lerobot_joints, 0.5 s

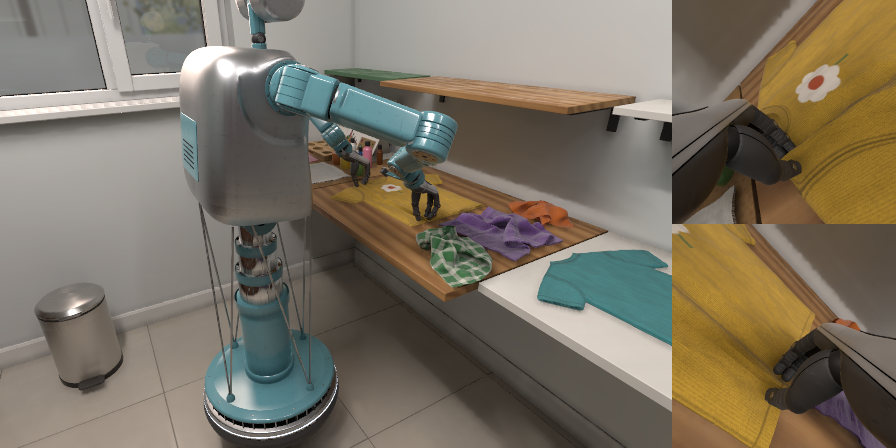R joints 75 43 -106 106 22 -59 90, 492 -185 796, 0 0 -100, 100 0 0, 20, tips 15 28 124, 21 63 125, 4 63 125. L joints 89 39 -125 105 24 -53 103, 498 191 796, 1 0 -100, -100 0 -1, 12, tips 15 -33 125, 21 -59 126, 4 -61 125. Torso joints 314. Base. Camera -348 -1116 1328, 45 79 -41, 87 -50 -2
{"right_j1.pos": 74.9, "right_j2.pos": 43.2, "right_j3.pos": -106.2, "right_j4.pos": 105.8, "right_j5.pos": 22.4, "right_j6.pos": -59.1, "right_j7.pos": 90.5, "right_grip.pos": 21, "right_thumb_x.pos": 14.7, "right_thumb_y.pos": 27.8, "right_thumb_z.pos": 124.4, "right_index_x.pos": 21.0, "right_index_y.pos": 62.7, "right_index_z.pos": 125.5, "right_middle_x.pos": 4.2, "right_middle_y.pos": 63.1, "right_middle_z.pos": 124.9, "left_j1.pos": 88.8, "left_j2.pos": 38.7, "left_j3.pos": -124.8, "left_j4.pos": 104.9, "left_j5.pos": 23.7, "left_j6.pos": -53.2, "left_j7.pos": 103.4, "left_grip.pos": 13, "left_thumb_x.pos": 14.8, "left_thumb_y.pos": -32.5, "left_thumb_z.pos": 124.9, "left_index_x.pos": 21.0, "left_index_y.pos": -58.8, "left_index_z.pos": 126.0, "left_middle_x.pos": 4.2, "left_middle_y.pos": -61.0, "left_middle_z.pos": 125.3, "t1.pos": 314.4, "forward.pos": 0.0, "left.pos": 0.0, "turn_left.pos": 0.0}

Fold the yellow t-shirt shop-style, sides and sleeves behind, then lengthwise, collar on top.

{"right_j1.pos": 74.6, "right_j2.pos": 43.1, "right_j3.pos": -106.3, "right_j4.pos": 105.4, "right_j5.pos": 22.2, "right_j6.pos": -58.9, "right_j7.pos": 90.6, "right_grip.pos": 4, "right_thumb_x.pos": 14.7, "right_thumb_y.pos": 36.4, "right_thumb_z.pos": 124.5, "right_index_x.pos": 21.0, "right_index_y.pos": 52.5, "right_index_z.pos": 125.7, "right_middle_x.pos": 4.3, "right_middle_y.pos": 55.4, "right_middle_z.pos": 125.9, "left_j1.pos": 88.5, "left_j2.pos": 38.6, "left_j3.pos": -124.9, "left_j4.pos": 104.6, "left_j5.pos": 23.8, "left_j6.pos": -53.0, "left_j7.pos": 103.4, "left_grip.pos": 0, "left_thumb_x.pos": 15.0, "left_thumb_y.pos": -43.3, "left_thumb_z.pos": 124.0, "left_index_x.pos": 21.1, "left_index_y.pos": -46.7, "left_index_z.pos": 124.4, "left_middle_x.pos": 4.3, "left_middle_y.pos": -51.5, "left_middle_z.pos": 125.4, "t1.pos": 314.0, "forward.pos": 0.0, "left.pos": 0.0, "turn_left.pos": 0.0}
